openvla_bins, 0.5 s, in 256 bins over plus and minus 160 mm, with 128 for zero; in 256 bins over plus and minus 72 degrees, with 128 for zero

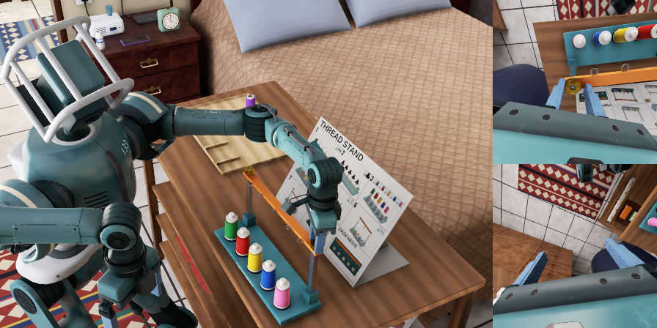R -198 265 1067, 0 80 60, 48 -53 70, 110. L 167 186 1414, -2 80 60, -14 -59 79, 36. Base. Camera 1220, 0 -80 -60

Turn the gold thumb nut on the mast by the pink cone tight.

128 128 128 128 128 128 255 128 128 128 128 125 126 0 128 128 128
